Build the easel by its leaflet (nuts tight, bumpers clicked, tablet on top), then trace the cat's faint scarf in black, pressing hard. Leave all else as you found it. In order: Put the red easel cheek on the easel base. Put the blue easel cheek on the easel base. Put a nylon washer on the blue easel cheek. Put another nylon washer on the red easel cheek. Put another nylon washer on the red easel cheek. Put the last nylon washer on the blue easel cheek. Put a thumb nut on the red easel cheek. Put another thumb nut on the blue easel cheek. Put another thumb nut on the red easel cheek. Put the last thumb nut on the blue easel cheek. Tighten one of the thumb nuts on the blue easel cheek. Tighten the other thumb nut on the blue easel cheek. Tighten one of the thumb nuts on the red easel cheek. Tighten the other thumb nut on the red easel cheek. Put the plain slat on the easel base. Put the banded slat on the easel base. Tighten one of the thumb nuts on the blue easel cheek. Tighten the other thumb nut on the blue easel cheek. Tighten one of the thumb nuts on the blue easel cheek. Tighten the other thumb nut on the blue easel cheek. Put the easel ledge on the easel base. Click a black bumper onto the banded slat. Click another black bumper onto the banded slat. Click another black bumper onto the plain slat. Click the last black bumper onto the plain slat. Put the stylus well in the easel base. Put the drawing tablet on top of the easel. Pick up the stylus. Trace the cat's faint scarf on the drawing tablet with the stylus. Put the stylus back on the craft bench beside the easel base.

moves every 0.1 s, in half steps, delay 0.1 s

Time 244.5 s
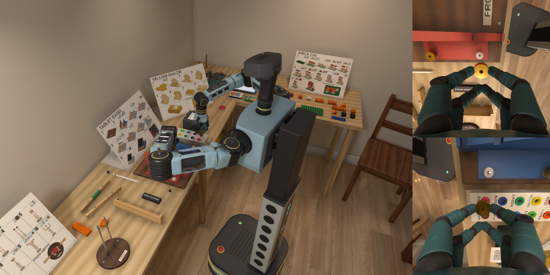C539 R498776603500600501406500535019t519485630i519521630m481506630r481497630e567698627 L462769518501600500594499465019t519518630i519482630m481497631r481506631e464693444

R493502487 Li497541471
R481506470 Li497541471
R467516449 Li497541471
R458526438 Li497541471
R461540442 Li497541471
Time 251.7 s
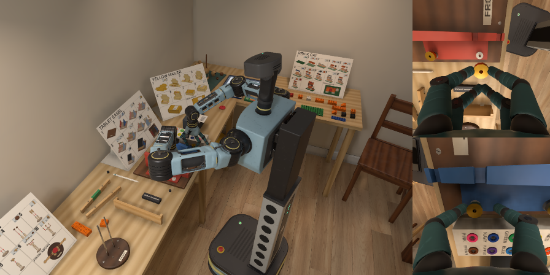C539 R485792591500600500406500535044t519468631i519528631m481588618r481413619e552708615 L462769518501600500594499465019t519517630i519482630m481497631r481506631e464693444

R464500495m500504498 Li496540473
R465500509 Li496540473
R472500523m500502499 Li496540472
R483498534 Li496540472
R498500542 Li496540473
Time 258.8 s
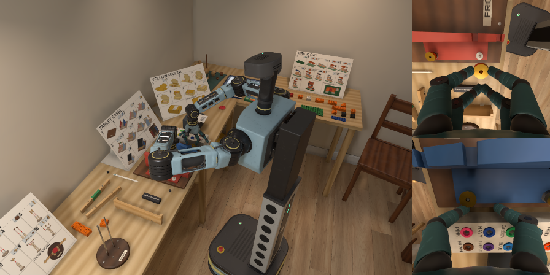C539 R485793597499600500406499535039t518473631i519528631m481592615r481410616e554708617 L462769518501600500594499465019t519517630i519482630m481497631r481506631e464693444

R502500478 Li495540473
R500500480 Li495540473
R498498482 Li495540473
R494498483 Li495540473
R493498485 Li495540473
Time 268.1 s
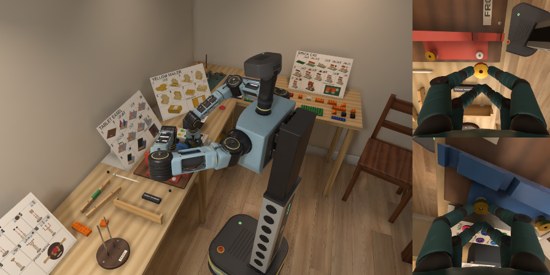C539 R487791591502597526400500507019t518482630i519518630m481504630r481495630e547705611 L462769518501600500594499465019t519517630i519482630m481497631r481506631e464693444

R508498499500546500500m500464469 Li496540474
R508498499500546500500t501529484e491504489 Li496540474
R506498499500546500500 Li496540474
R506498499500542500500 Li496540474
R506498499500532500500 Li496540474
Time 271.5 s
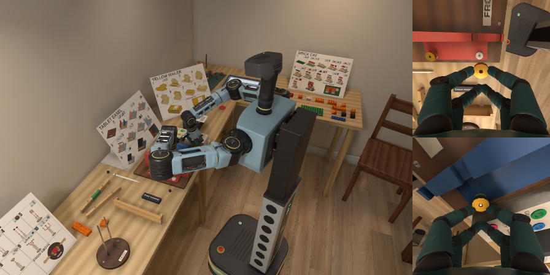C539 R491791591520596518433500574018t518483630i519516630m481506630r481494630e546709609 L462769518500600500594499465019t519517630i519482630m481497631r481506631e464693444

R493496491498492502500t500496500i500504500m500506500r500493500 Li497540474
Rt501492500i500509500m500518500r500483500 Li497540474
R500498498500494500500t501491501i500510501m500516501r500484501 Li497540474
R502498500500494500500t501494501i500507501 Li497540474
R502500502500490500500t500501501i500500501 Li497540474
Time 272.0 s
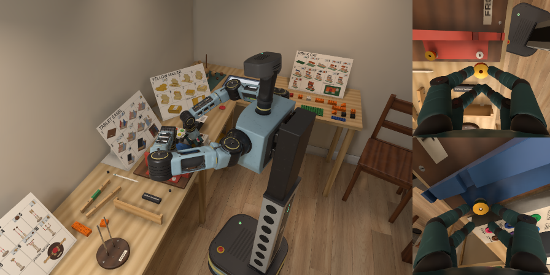C539 R490791590519597518430500571039t519472631i519527631m481523631r481477631e545709608 L462769517501600500594499465019t519517630i519482630m481497631r481506631e464693444

R500500502500470502500t500504500 Li497540474
R498500504500448502500 Li497540474
R495498506500432500500 Li497540474
R495498506500426500500 Li497540474
R495498506500424500500e503484508 Li497540474
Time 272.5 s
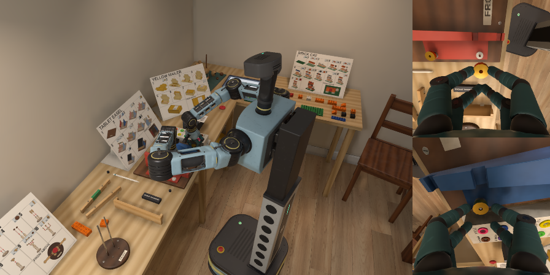C539 R488791591511597523409500542033t519475631i519525631m481525631r481475631e546708610 L462769518501600500594499465019t519517630i519482630m481497631r481506631e464693444

R496500504500424500500 Li497540474
R494498501500424500500 Li497540474
R494500499500428500500 Li497540474
R496498500500450500500 Li497540474
R500500500500474500500 Li497540474
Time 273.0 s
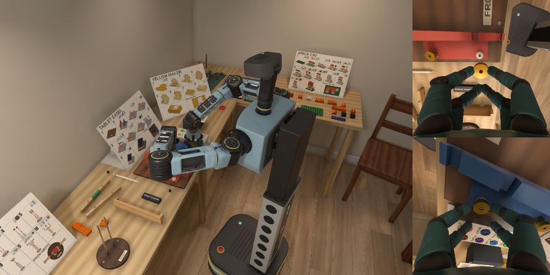C539 R487791591497597526400500491033t519475631i519525631m481525631r481475631e548705612 L462769518501600500594499465019t519517630i519482630m481497631r481506631e464693444

Li497540474
R502500500 Li497540474
Rr500501500 Li497540474
Li497540474
Li497540474
Rt500504500i500495500m500495500r500505500 Li497540474
Li498540474
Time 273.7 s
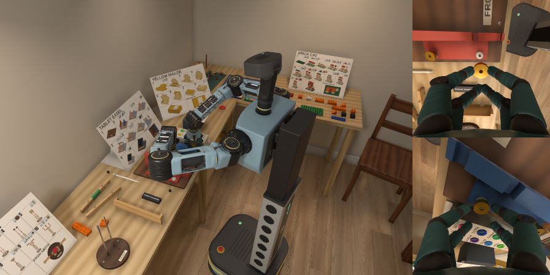C539 R486791591497597526401500487031t519476631i519524631m481524631r481476631e548705612 L462769518501600500594499465019t519517630i519482630m481497631r481506631e464693444

Rt500504500i500495500m500495500 Li498540474
R502498500500502500500t500504500i500495500m500495500r500504500 Li498540474
R504498500500504500500t500504500i500499500m500495500r500504500 Li498540474
Rt500499500m500495500r500504500 Li498540474
Rm500495500r500504500 Li498540474
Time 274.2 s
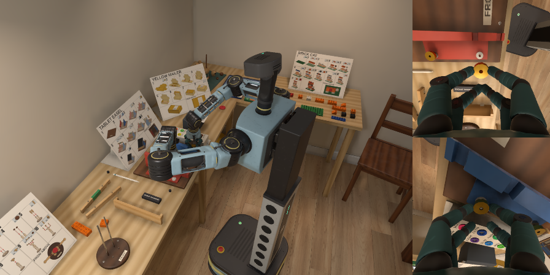C539 R486791591497597526401500489024t519480631i519521632m481516631r481483631e548705612 L462769518501600500594499465019t519517630i519482630m481497631r481506631e464693444

R502498500500502502500m500495500r500504500 Li498540474
R502498500500504502500m500495500r500504500 Li498540474
Rm500495500r500504500 Li498540474
R504500500500504500500m500495500r500504500 Li498540474
Rm500495500r500504500 Li498540474
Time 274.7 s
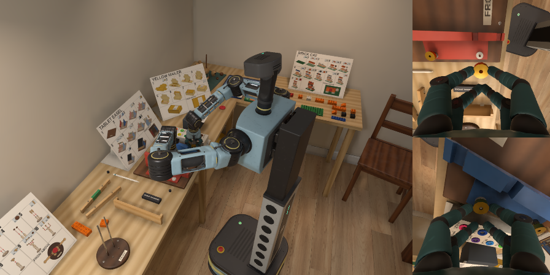C539 R486791591497597526400499491026t519479631i519521631m481509631r481488631e548705612 L462769518501600500594499465019t519517630i519482630m481497631r481506631e464693444

R504500500500506500500m500495500r500504500 Li498540474
R504498500500516500500r500504500 Li498540474
R506498501500530500500r500504500 Li498540474
R508498501500540500500r500505500 Li498540474
R508500501500544500500t500511496i500482493m500484491r500515492e491504489 Li498540474
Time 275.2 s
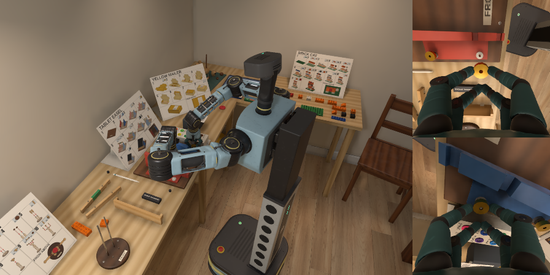C539 R487791591500597526400500502026t519479631i519521631m481506631r481492631e548706612 L462769518501600500594499465019t519517630i519482630m481497631r481506631e464693444

R508500499500544500500t500522490i500466482m500469478r500530479 Li498540474
R508500499500544500500t500529485i500457471m500460465r500539467 Li498540474
R508498497500544500500i500459472r500537468 Li498540474
R508498497500546500500 Li498540474
R508498497500546500500t500525488i500462476m500464470r500535472 Li498540474
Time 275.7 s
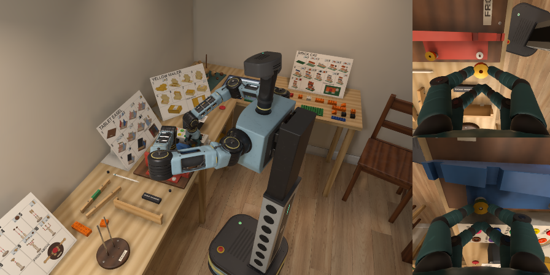C539 R488791591510597524407500537019t518482629i519517630m481504630r481495630e546707610 L462769518501600500594499465019t519517630i519482630m481497631r481506631e464693444

R508498497500546500500t500526487i500461474m500463468r500536470 Li498540474
R508498499500544500500t501527486i500459472m500461466r500537468 Li498540474
R508498499500544500500 Li498540474
R506498499500536502500 Li498540474
R506498499500528500500e496500496 Li498540474
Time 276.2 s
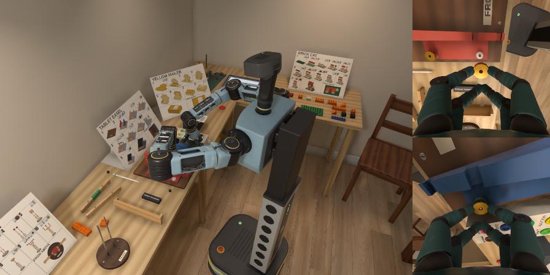C539 R490791590517597520423500564019t518482629i519517630m481504630r481495630e546709609 L462769518501600500594499465019t519517630i519482630m481497631r481506631e464693444

R504498498500520500500 Li498540474
R504498498500518500500 Li498540474
R502498496500516502500 Li498540474
R500498496500514502500 Li498540474
R498498496500510500500 Li498540474
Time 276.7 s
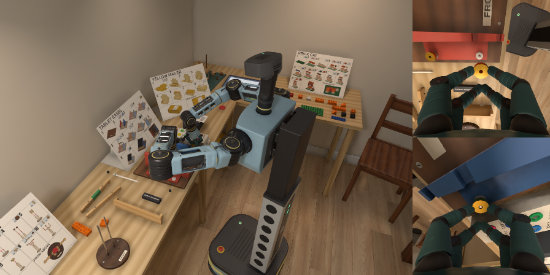C539 R491791591519597518432500573018t519482629i519516630m481504630r481495630e546709609 L462769518501600500594499465019t519517630i519482630m481497631r481506631e464693444

Li498540474
Rt500527486i499461473 Li498540474
R498498496 Li498540474
Li498540474
Li498540474
R502498498500500500500 Li498540474
Li498540474
Li498540474
R500498498 Li498540474
R502498500 Li499540474
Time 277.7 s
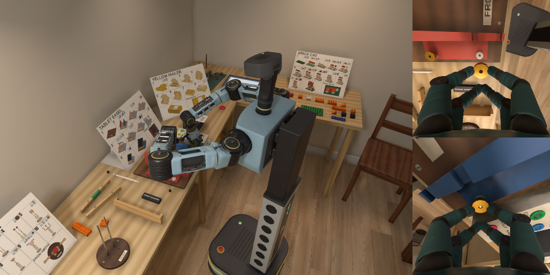C539 R491791591520596517434500575017t518482629i519516630m481504630r481495630e545709609 L462769518501600500594499465019t519517630i519482630m481497631r481506630e464693444

Li499540474
Rm500462466r500536468 Lr500462467
Rm500463466r500535468 Lm500538465
Lm500537465r500463467
R502498500m500464466r500534468 Lr500464467
Rm500465467r500533469 Lm500536465
Rm500466467 Lm500535466r500465467
Rm500468468r500533470 Lm500534466r500466468
Rt500517493i500474487m500481484r500520485 Lm500535467r500465469
R498498496500498502500t500503499i500495499m500502499r500498499
R496498496500496502500t500498500i500502500m500508501r500491501 Lm500536468r500464470
R496498496500494502500t500497500i500503500m500510502r500489502 Lr500463470
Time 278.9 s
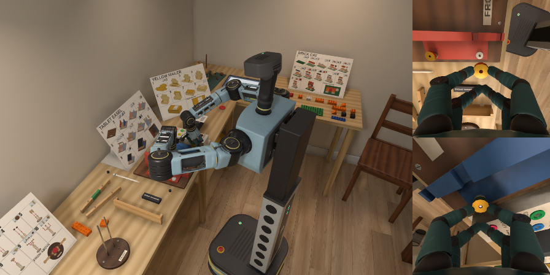C539 R491791591520596518433500575020t518481629i519517631m481505628r481492627e546709609 L462769518501600500594499465019t519517630i519482630m481497629r481506629e464693444

R498498498500494502500t500493500i500506499m500514502r500485502 Lm500537468
R500498498500494500500t500492501i500507500m500518502r500486502
R502498500500494500500 Lr500462470
R502500500500494500500t500500501i500502501m500509501r500494501
R502500502500486500500t500503501 Lm500538468
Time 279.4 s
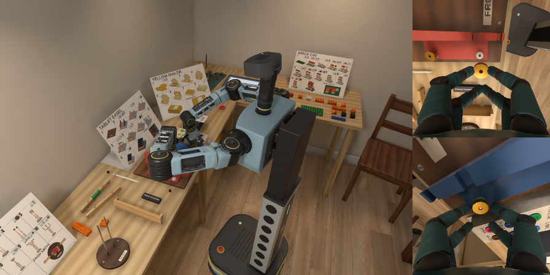C539 R490791590519597518430500572036t518472630i519524630m481523630r481476630e545709609 L462769518501600500594499465019t519517630i519482630m481497629r481506629e464693444

R500500504500464500500m500501501r500499501
R498498504500442500500 Li499540474r500461469
R495498506498428500500m500499500r500501500
R493498505498424500500m500499500r500501500e503486508
R493500505500424500500r500501500
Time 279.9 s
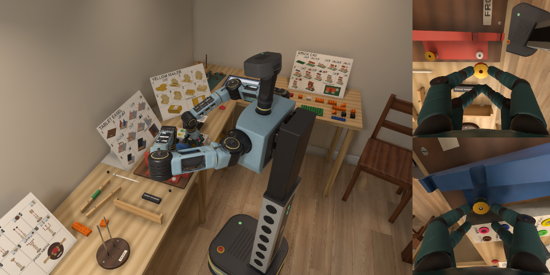C539 R489791591511597523410500544033t518475631i519524631m481526631r481473631e546708610 L462769518501600500594499465019t519517630i519482630m481497630r481506630e464693444

R494500503500424500500r500501500
R494498501500424500500
R496498500500432500500m500499500r500501500
R498498500500456500500
hold
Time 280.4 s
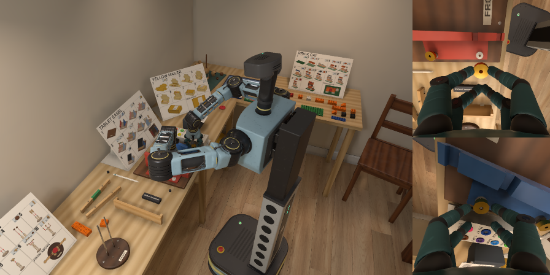C539 R487791592498597526400500492033t518475631i519524631m481525631r481475631e548705613 L462769518501600500594499465019t519517630i519482630m481497630r481506630e464693444

hold
R502500500
hold
Rr500501500
hold
hold
R502500500
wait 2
Rt500505500i500495500m500495500r500505500
R502500500500502502500
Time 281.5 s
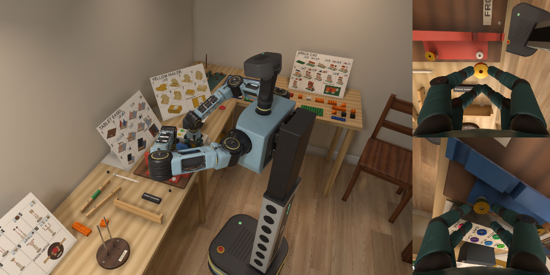C539 R486791591497597526401500487033t518475631i519524631m481525631r481475631e548706613 L462769518501600500594499465019t519517630i519482630m481497630r481506630e464693444

Rt500506500i500495500m500495500
Rt500506500i500495500m500495500r500504500
R502500500500502500500t500501500i500499500m500495500r500504500
R502500500500504500500m500495500r500504500
Rm500495500r500504500
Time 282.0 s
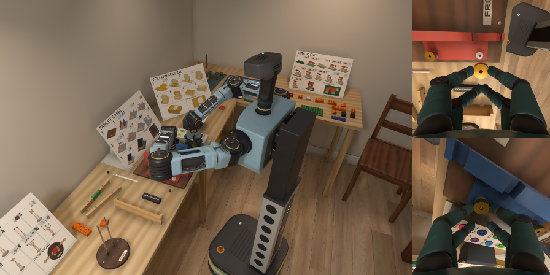C539 R486791592497597526401500488023t518481632i519520632m481518631r481482631e548706613 L462769518501600500594499465019t519517630i519482630m481497630r481506630e464693444

R502500500500504500500m500495500r500504500
Rm500495500r500504500
R504498500500504500500m500495500r500504500
Rm500495500r500504500
R504498498500506500500m500495500r500504500
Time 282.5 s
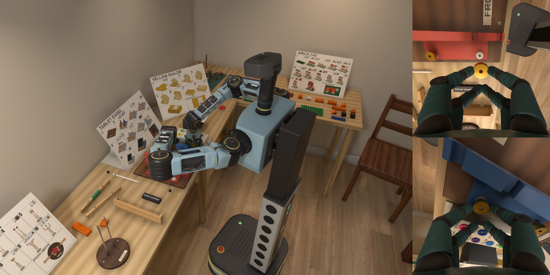C539 R486791592498597526400500491024t518480632i519520631m481511631r481487631e548706612 L462769518501600500594499465019t519517630i519482630m481497630r481506630e464693444

R504500498500516500500m500495500r500504500
R506500499500530502500r500504500e495500493
R506500501500540502500r500504500
R508498501500544500500r500505500
R508498501500544500500t500513495i500482493m500483491r500516492
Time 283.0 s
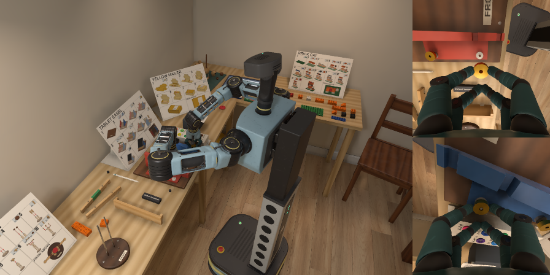C539 R487791591502597526400500509024t518480632i519520631m481506632r481492631e547706611 L462769518501600500594499465019t519517630i519482630m481497630r481506630e464693444

R508498499500544500500t500524489i500466482m500468477r500530479
R508498499500544500500t501531482i500457470m500460464r500538466
R506498497500546500500t501530483i500458471m500461465r500537467
R507498495500546500500t501529484i500459472r500537468
R505498492500546502500
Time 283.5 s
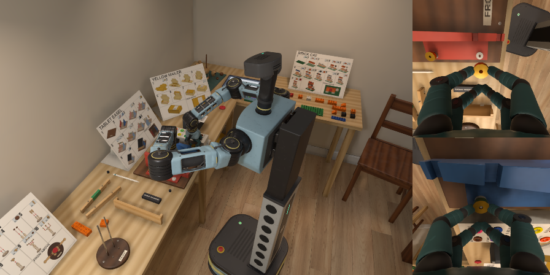C539 R489791592511597524409500540018t518483630i519517630m481504631r481495630e546708610 L462769518501600500594499465019t519517630i519482630m481497630r481506630e464693444

R505498492500544502500e497504494
R503498490498544502500e491502491
R501498488498536502500i500462474
R499498488498526502500
R497498488498518502500
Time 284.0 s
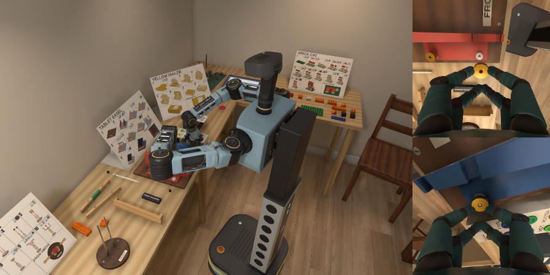C539 R491791592517596521423500564014t518484630i519514630m481504630r481495630e546709609 L462769518500600500594500465019t519517630i519482630m481497630r481506630e464693444

R495498487498516502500
R495498487498516502500
R495498487498516502500
hold
hold
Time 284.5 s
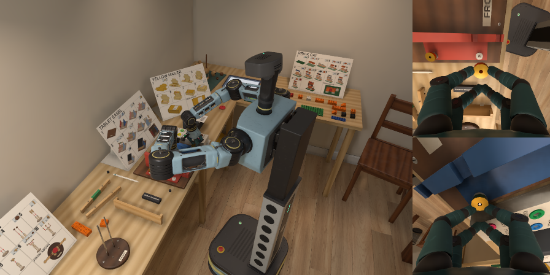C539 R492791592520596519433499574009t518486629i519511629m481503630r481494630e546710609 L463769518500600500594500465019t519517630i519482630m481497630r481506630e464693444

hold
R480496476496498504500t501520490i500473483m500469477r500530478
R473494469493496505500t500507497i500490495m500488494r500512494
R473494467493494505500t500499500i500501500m500501500r500499500
R475494471493494505500t501498500i500502500m500503500r500497500
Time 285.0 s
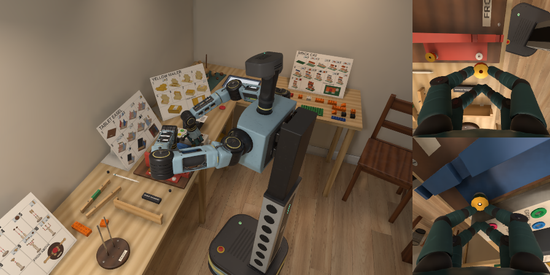C539 R491791592520596518433500575014t516484630i519514630m481504631r481493630e545710608 L463768519500600500594500465019t519517630i519482630m481497630r481506630e464693444

R482496480498494502500t501499499i500500499m500505500r500495500
R495498493500494502500t501490500i500507499m500519500r500483500
R504498500500494502500i500509500
R508498505498492502500t501495501i500507501m500515500r500487500
R506496503
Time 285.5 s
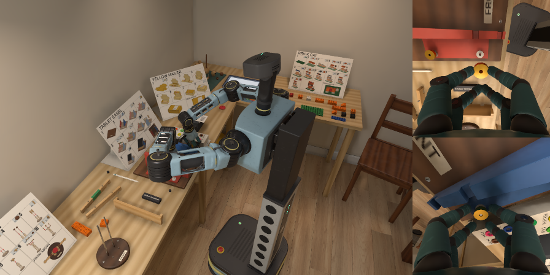C539 R488791588518597517430500571035t518472630i519524630m481521631r481478631e544710607 L462769517501600500594499465019t519517630i519482630m481497630r481506630e464693444

R502492500500494500500
R500482500500492500500i500501500
R500470502500490500500
R502456502500486500500
R504450502500486500500
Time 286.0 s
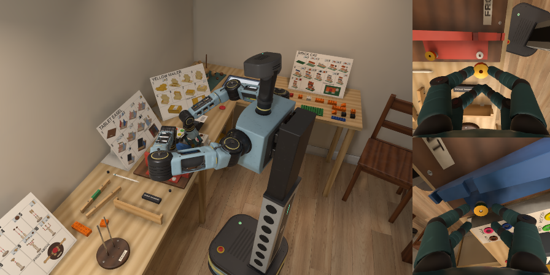C539 R488788588517597517426500568035t518474631i519526631m481526631r481474631e545708608 L462769517501600500594499465019t519517630i519482630m481497630r481506630e464693444

R504462502500488500500
hold
R502494500500498500500
hold
hold
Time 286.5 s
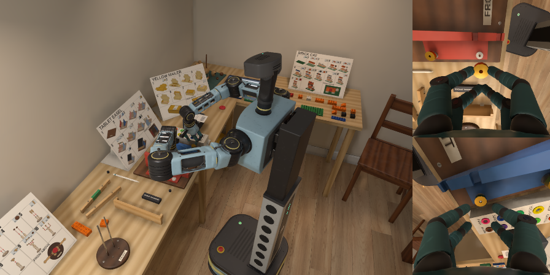C539 R488782588515597519422500562036t518474631i519526631m481526631r481474631e545705610 L462769518501600500594499465019t519517630i519482630m481497630r481506630e464693444

hold
R505484529493498507500t500498500i500502500m500502500r500498500
R507472557485496513500e547482549
R509464593472492521500e575480572
R510470605467492525500
R508480583474494520500
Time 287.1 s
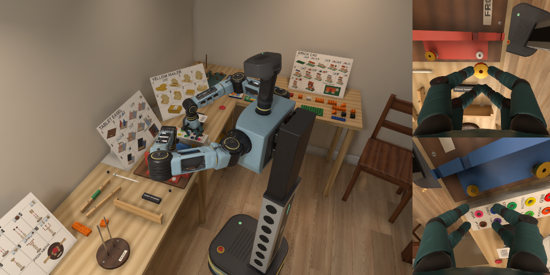C539 R488777600505600506420500559039t518472631i519527631m481528631r481472631e556702620 L462769518501600500594499465019t519517630i519482630m481497630r481506630e464693444

R506490545
R503496512496498504500
hold
hold
hold
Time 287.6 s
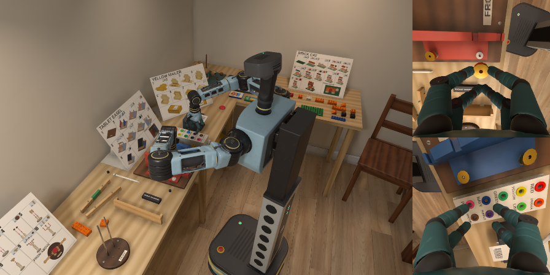C539 R488776606500600500419500558039t518472631i519528631m481528631r481472631e561702623 L462769517501600500594499465019t519517630i519482630m481497630r481506630e464693444

B502498505
B506492518
B513483537
B518476553
B522472562
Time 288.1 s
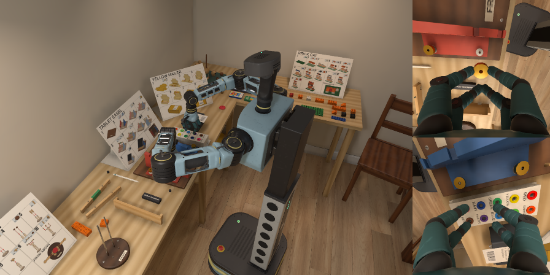C539 R482776605500600501415500552039t518472631i519528631m481528631r481472631e555703626 L461769515501600500596500471019t519517630i519482630m481497630r481506630e467693443

B522472562
B520475555
B514482541
B507491521
hold
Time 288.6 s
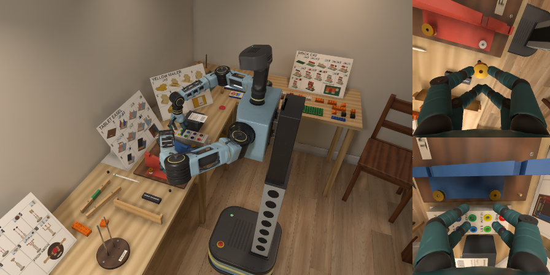C539 R463776602500600500406500535039t518472631i519528631m481528631r481472631e529702636 L460769510501600500599499490019t519517630i519482630m481497630r481506630e481693438

Lt499472485i501540474m500539466r500461468
R502498498 Li501540474
Li501540474
Li501540474
hold
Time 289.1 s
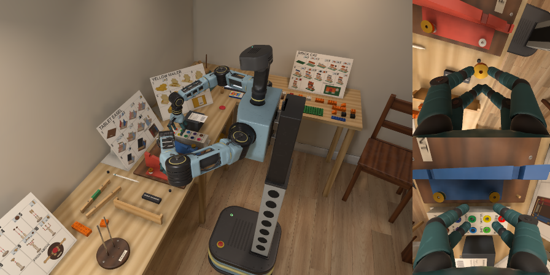C539 R463776601500600500407500536039t518472631i519528631m481528631r481472631e529703636 L460769509501600500599499490019t518517630i519482630m481497630r481506630e481693438

hold
hold
R479508508 Le500510500
R458518514
R454538516
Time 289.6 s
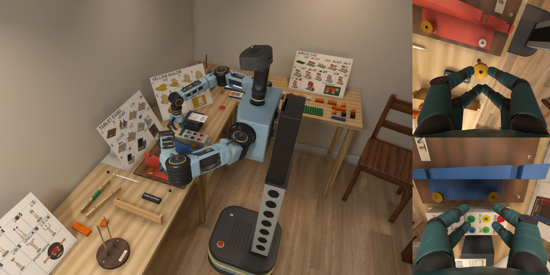C539 R461777602500600500407500536039t518472631i519528631m481528631r481472631e528704634 L460769509501600500599499490019t518517630i519482630m481497630r481506630e481694438

R467546511
R485540507
hold
hold
hold
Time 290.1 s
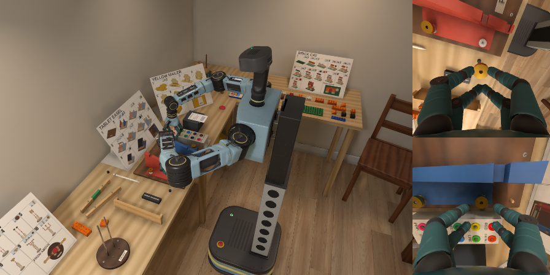C539 R456784603500600500407500536039t518472631i519528631m481528631r481472631e525708630 L460769509501600500599499490019t518517630i519482630m481497630r481506630e481694438

hold
Rm500509500r500491500
Rm500518500r500482500
Rm500517500r500483500
Rm500518499r500482499
Rm500518497r500482497
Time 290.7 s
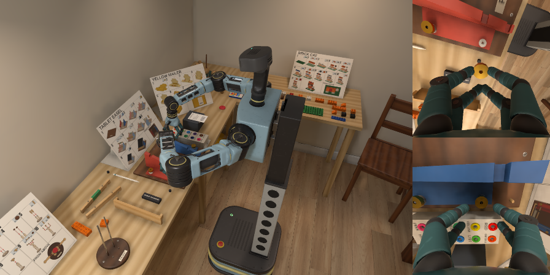C539 R456784603500600500407500536039t518472631i519528631m481541631r481459631e525708630 L460769509501600500599499490019t518517630i519482630m481497630r481506630e481694438

Rm500518496r500482496
Rm500517495r500483495
Rm500513496r500487496
Rm500510498r500491498
Rm500507499r500494499
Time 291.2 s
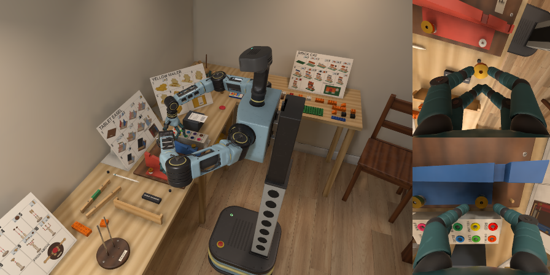C539 R456784604500600500407500536039t518472631i519528631m481565627r481435626e525708630 L460769509501600500599499490019t518517630i519482630m481497630r481506630e481694438

Rm500506499r500494499
Rm500507498r500494499
Rm500507497r500494498
Rm500507497r500494498
R500508502m500506497r500494497
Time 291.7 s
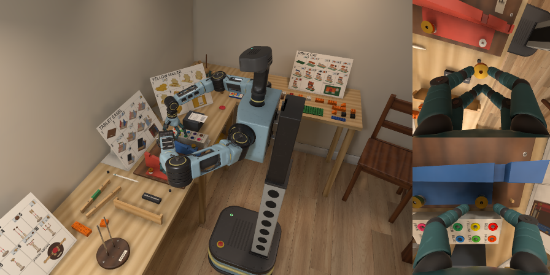C539 R456784603500600500407500536039t518472631i519528631m481576624r481425625e525708630 L460769509501600500599499490019t518517630i519482630m481497630r481506630e481694438

R496524504m500505498r500494498
R496536504m500505498r500495498
R498542504m500505498r500495498
R500534502m500505497r500494496
R502520500m500506496r500494496
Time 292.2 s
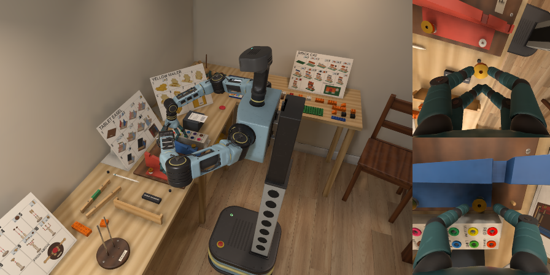C539 R455790604500600500407500536039t518472631i519528631m481585620r481416621e524712628 L460769509501600500599499490019t518517630i519482630m481497630r481506630e481694438

Rm500506496r500494496
Rm500505496
Rr500496497
Rm500501499
R502498502
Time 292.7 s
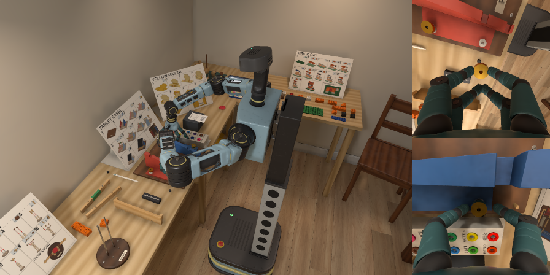C539 R455792604500600500407500536039t518472631i519528631m481592615r481408615e524712628 L460769509501600500599499490019t518517630i519482630m481497630r481506630e481694438

R496498504
R490498503
R482498494
R477498486
R471498485
R465498491
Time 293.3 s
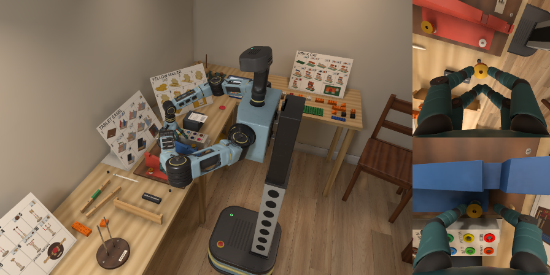C539 R452792603500600500407500536042t518469631i519528631m481592615r481408615e522713625 L460769509501600500599499490019t518517630i519482630m481497630r481506630e481694438

R463500504 Li499540474
R468500519 Li499540474
R481500532 Li499540474
R494500542 Li498540474
R510500545 Li498540474
